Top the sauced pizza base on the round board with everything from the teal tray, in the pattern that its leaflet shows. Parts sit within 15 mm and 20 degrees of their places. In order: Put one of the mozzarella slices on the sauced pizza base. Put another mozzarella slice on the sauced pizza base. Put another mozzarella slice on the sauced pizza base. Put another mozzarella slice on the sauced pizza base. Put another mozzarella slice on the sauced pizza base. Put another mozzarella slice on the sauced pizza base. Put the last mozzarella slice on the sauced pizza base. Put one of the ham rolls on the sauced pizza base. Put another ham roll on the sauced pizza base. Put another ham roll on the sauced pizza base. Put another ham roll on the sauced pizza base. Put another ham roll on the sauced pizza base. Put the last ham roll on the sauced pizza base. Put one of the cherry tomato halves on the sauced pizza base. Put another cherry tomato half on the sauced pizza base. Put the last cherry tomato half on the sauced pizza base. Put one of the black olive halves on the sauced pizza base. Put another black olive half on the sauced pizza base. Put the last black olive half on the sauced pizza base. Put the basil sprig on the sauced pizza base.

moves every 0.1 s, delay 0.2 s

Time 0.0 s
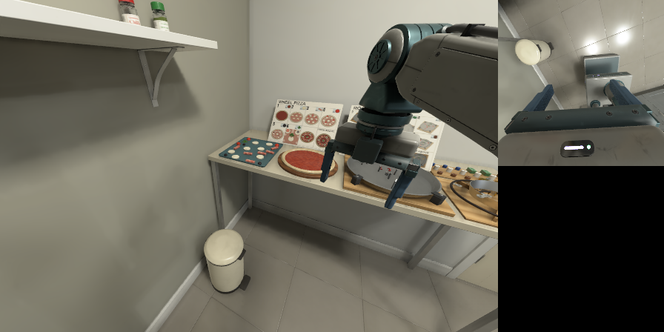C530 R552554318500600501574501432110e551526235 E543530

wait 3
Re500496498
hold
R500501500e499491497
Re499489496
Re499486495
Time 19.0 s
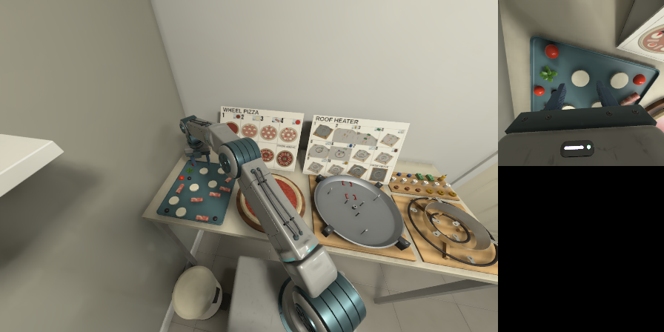C546 R437653398500600500599500517059e493578332 E508546

R500526500
R501519500
R501513500
hold
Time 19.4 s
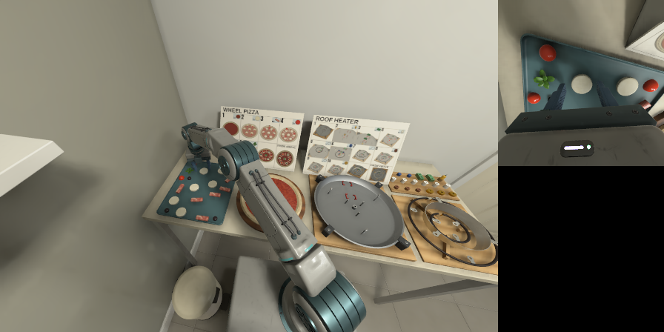C546 R436663397500600500599500517059e492582333 E508546

R500502500
hold
hold
R500500500
R500498500500500499478
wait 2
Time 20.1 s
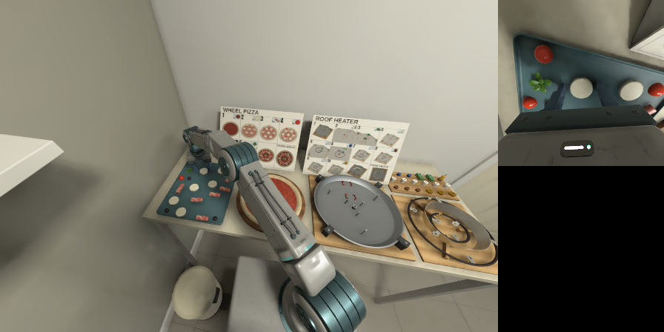C546 R436666398500600500599500517059e492583334 E508546

hold
R500497500
R500486500
R502474500
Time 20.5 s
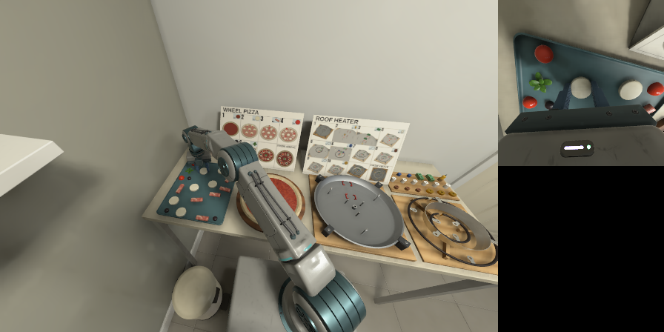C546 R436665398500600500599500517038e492583334 E508546

R507472498
R512478496
R509488497
hold
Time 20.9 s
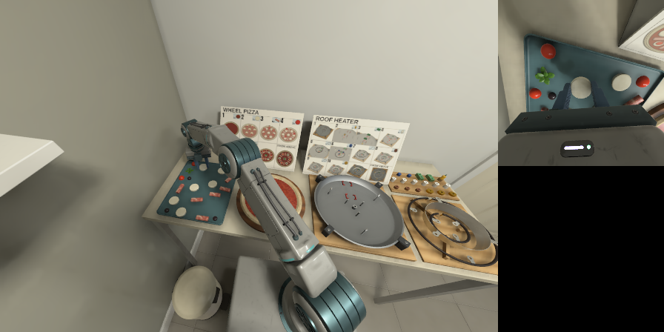C546 R438656397500600500599500517038e493578332 E508546

R500500500
hold
hold
hold
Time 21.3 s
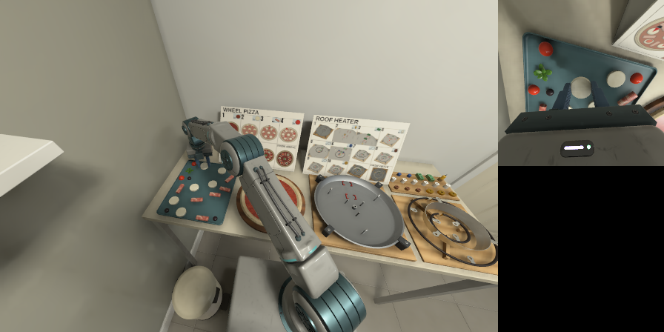C546 R440654397500600500599500517038e495575332 E508546

R513499497
R527498493
R542496489
R548496486
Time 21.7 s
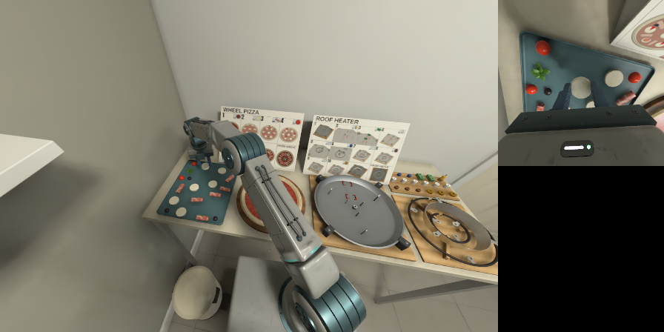C546 R443654396501600500599499517038e496573331 E508546

R552496485e536464490
R553496484e535468490
R553497485e532471488
R552497485499500500500
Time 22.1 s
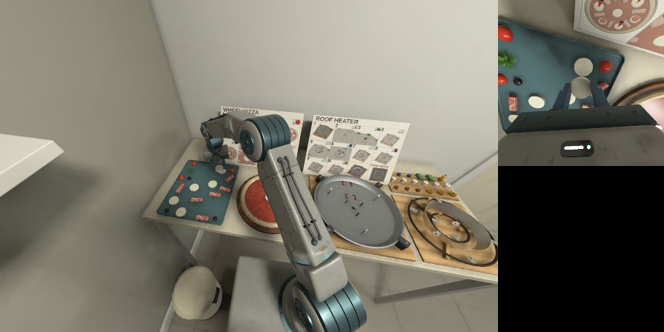C546 R463653391500600500599500517038e508558328 E508546

R552496485
R553496485
R552496485500500500500
R552496485
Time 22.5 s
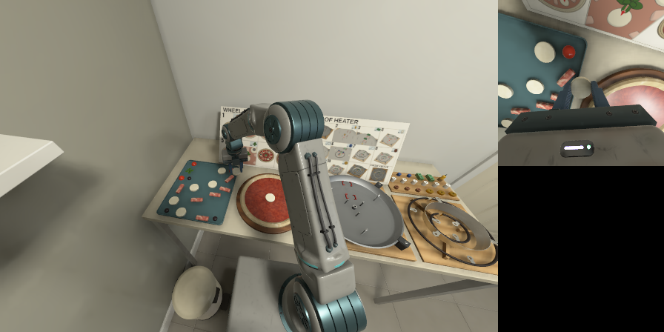C546 R485652385500600500599500517038e521547322 E508546

R552496485
R553497485
R552498485
R552500486
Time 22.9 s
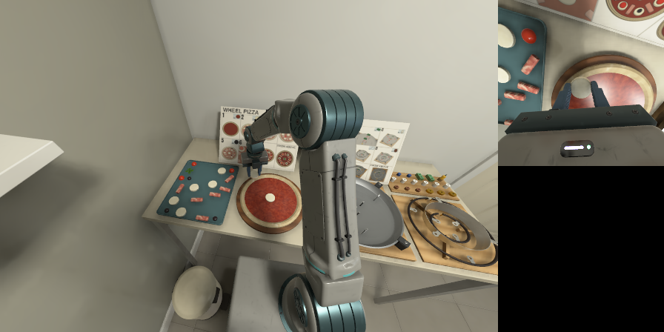C546 R507650379500600500599500517038e532539316 E508546

R551505486
R548511486
R535518490
R521523494
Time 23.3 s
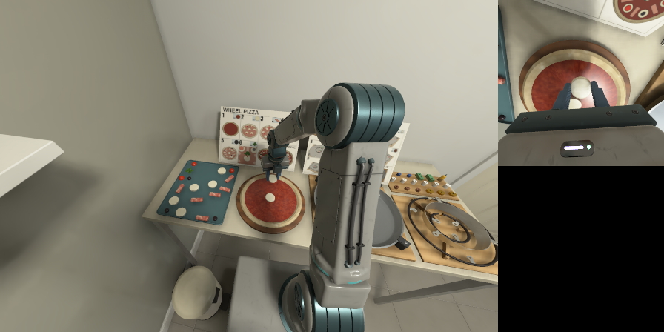C546 R528652373500600500599500517038e541534310 E508546

R508522498
R503515499500500500513
R500507499
hold
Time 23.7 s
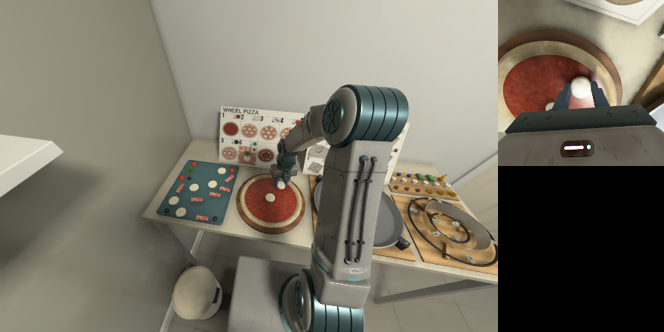C546 R536660371500600500599500517039e546536312 E508546

hold
hold
hold
R496487502500499500500
R489476505500497500500
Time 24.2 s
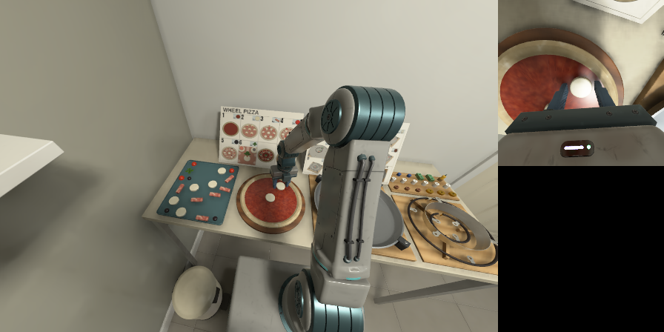C546 R536661371500600500599500517051e546537314 E508546

R473476511500494500500
R457486516500492500508
R448494520500490500500
R446497520500490500500
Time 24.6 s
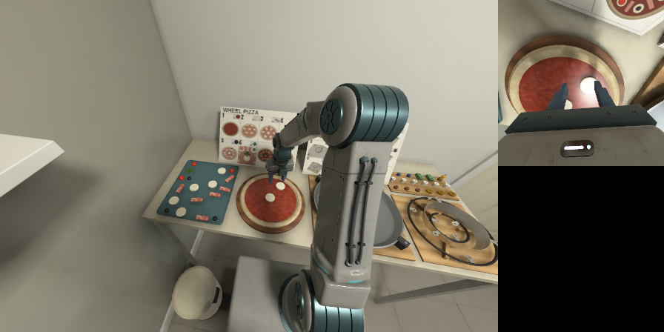C546 R528653374500600500597500523051e543535311 E508546

R447499520500490500500
R446501521500490500500
R446502521500490500500
R447501520500490500500
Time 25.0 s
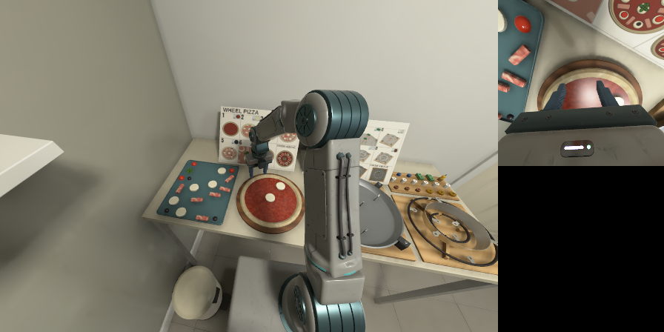C546 R506652382500600500593500537059e535540317 E508546

R447501520500490501500
R447502521500490501500
R447502521501491500500
R448502520501490500500
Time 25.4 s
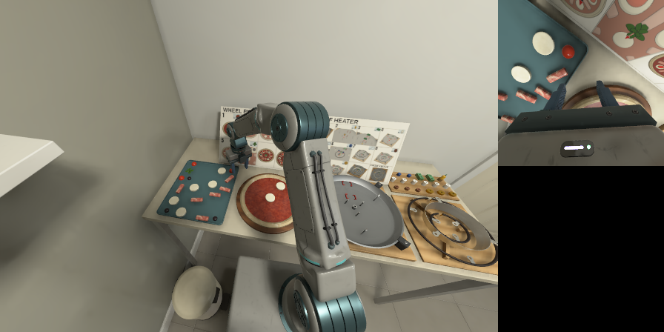C546 R486652389500600499588500548059e525548325 E508546

R456501516501490500500
R467501512500491501500
R482501507500494501500
hold
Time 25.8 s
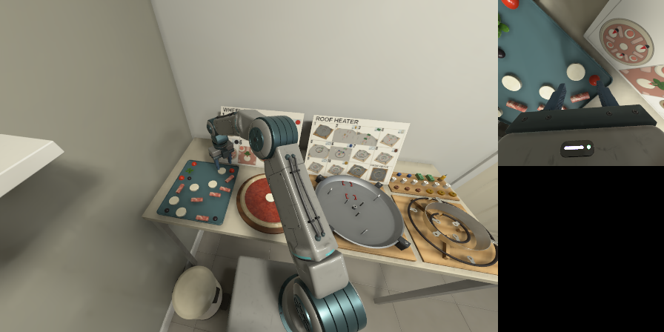C546 R464653397501600500579500561059e514560332 E508546

hold
hold
hold
R500509500
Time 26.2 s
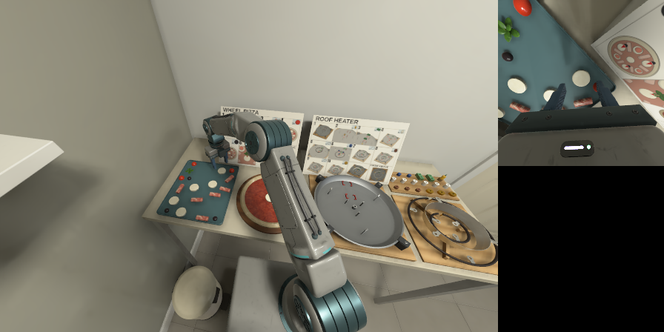C546 R461653398500600500577500564059e511564334 E508546

R501519499
R501526499
R500524500
R500518500
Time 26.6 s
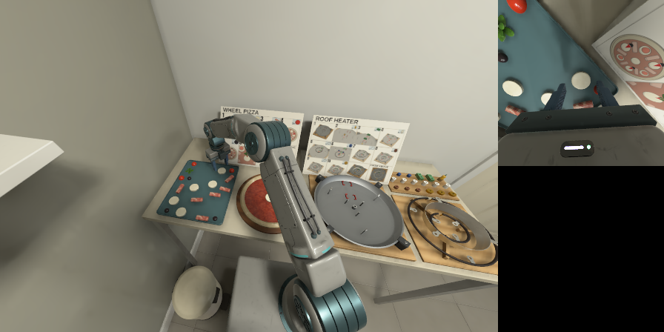C546 R461659398500600500577500564059e511565334 E508546

R500512500
hold
hold
hold
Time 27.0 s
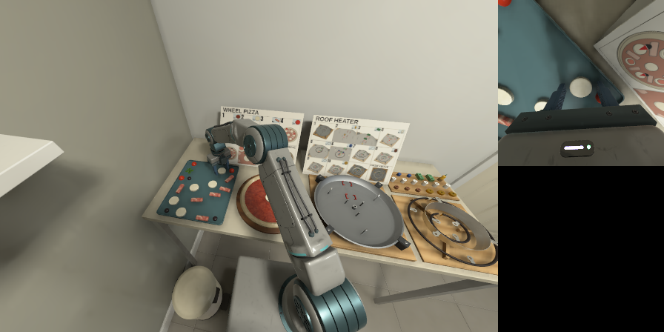C546 R461665398500600500577500564059e510569336 E508546

R500500499500500500478
hold
R500500500
hold
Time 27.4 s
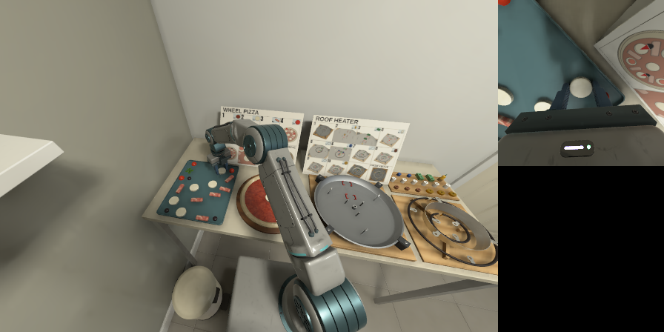C546 R461666398500600500577500564038e510569336 E508546

R500493500
R500480500
R504472498
R510474496
R511483496
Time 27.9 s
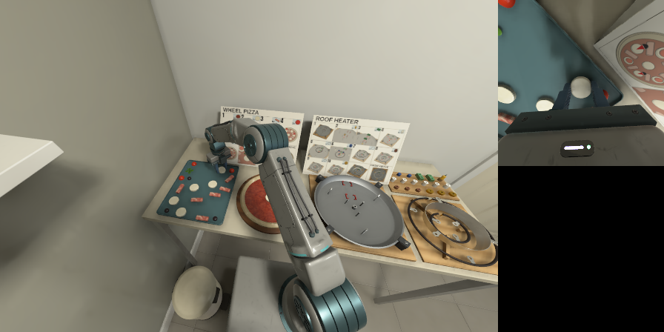C546 R461662398500600500577500564038e510567335 E508546

R506492497
hold
R500500500
hold
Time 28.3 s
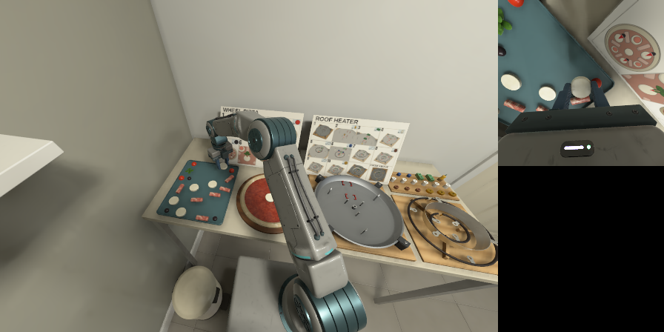C546 R464655397500600500577500564038e513562333 E508546

hold
R512498495
R526495488
R541492482
R547492479
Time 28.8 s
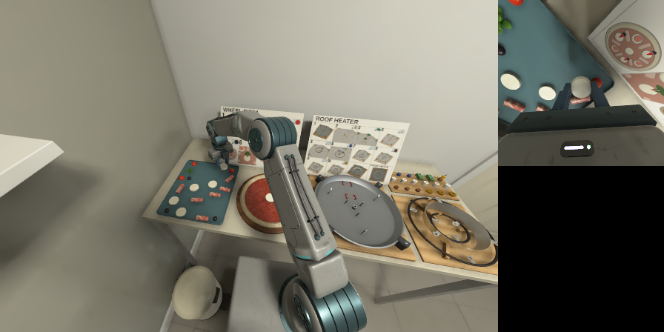C546 R466655396500600500577500564038e514560332 E508546

R550492478
R550492477
R551494477
R551498477
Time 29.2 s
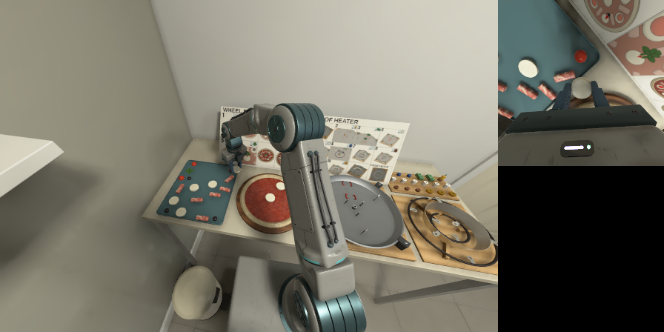C546 R481652389500600500577500564038e525548325 E508546

R550504477
R547509479
R535517484
R521524491
